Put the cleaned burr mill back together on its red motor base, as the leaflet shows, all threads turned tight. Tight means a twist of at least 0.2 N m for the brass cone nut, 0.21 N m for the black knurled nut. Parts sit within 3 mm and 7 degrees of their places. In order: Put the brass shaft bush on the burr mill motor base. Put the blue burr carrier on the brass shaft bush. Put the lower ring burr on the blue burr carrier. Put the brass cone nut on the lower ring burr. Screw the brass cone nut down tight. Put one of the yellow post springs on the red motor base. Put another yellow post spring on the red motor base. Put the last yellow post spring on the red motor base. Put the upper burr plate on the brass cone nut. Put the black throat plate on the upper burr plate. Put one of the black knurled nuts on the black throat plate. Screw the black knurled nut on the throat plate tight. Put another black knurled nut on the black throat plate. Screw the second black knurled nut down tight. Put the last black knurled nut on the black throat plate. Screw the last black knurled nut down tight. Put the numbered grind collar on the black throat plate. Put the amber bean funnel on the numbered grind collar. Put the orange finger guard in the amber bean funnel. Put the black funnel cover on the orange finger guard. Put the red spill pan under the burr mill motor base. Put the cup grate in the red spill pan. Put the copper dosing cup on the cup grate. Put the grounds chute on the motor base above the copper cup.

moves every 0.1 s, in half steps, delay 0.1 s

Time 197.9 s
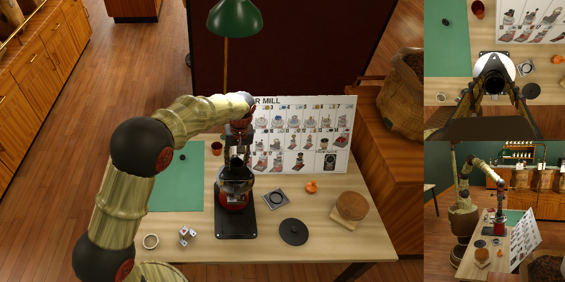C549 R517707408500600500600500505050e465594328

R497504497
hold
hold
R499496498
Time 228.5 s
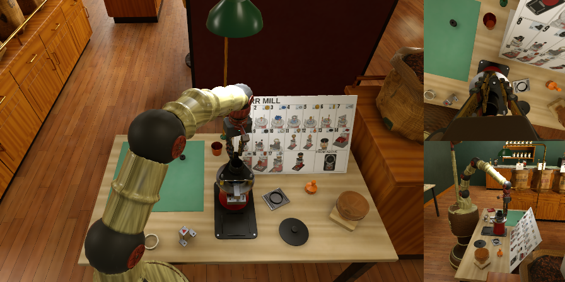C549 R517711423500600501596500529026e469600339

R497496497500602500500
R497496497501606502500
R497496497501606502500
R497496497501606502500
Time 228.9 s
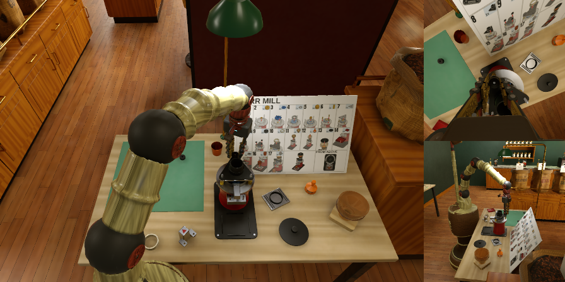C549 R517711423500600501587501450026e469600339

R496496498500606503500
R496496498500606503500
R496496498501606502500
R496496498501608502500
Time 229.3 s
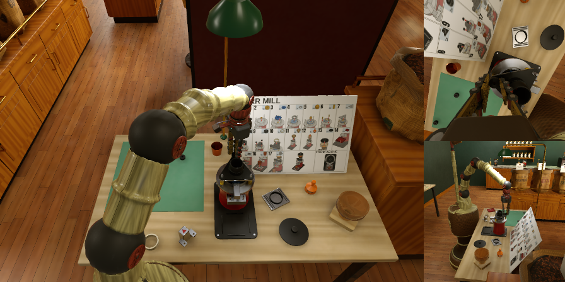C549 R517711423499600501528501404026e469600340

R497496500501608502500
R497496500501606502500
R497496500500606500500
R497496500500606500500
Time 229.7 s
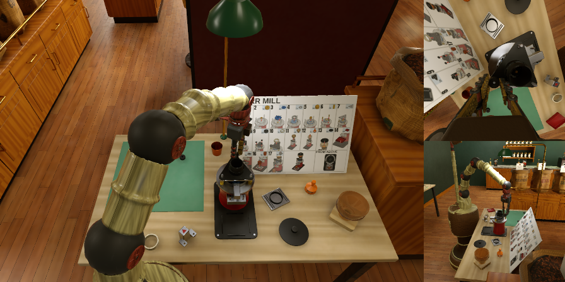C549 R517711423500600501453501412026e469599339

R497496500501606502500
R498498501501606502500
R498498501501606502500
R498498501500600500500
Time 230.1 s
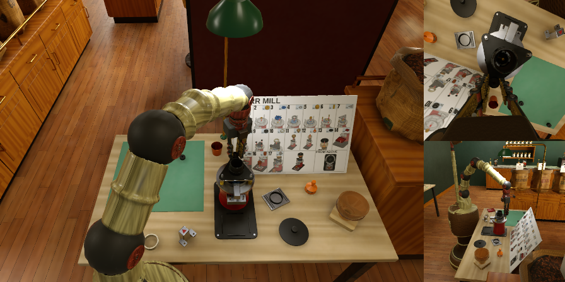C549 R517711423500600501408500460026e469599339

R500498500500590500510
R500498500503564500507
R500496500503534500500
R500496500500508500500
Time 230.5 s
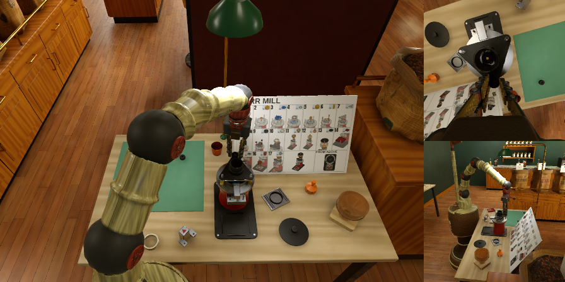C549 R517711423500600501402500521026e469599339

R499498498500486500500
R499498496502454499500
R499494496502424499500
R499494496500406500500
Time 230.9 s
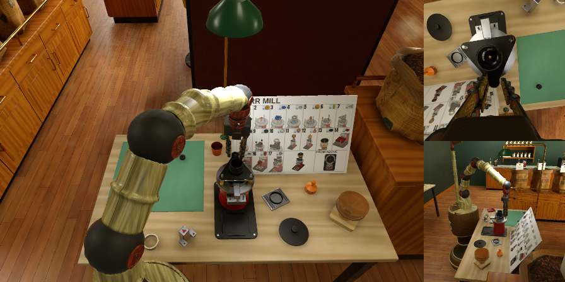C549 R517711423500600501400500503033e469599339

R499496498500400500500
R500498497500396500500
R500496497500396500500
R499496496500396500500
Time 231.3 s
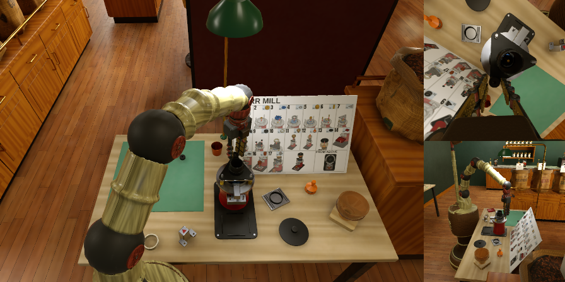C549 R517711423500600501419500442033e469600339

R497496497502396499500
R497496497502396499500
R500496497500396500500
R500496497500394500500
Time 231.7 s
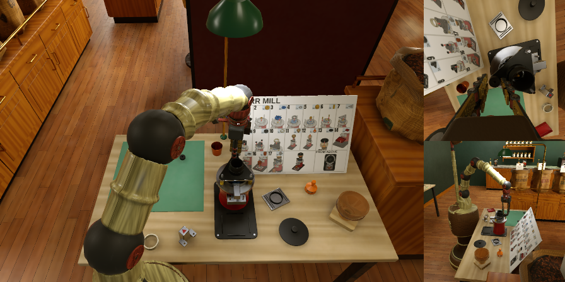C549 R517711423500600501491501400033e469599339

R500498497500394500500
R500496497500396500500
R500496497502396499500
R499496498502396499500
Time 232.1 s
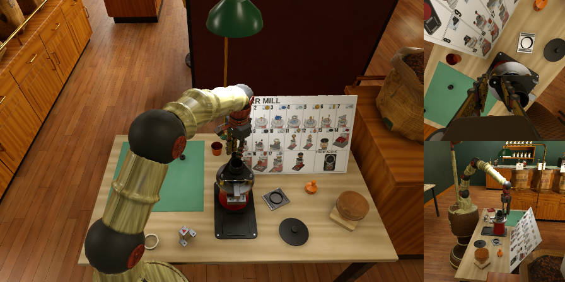C549 R517711423499600501563501423033e469600340

R497496497500396497500
R497496497499396498500
R499496496500396500500
R500498497500402500500
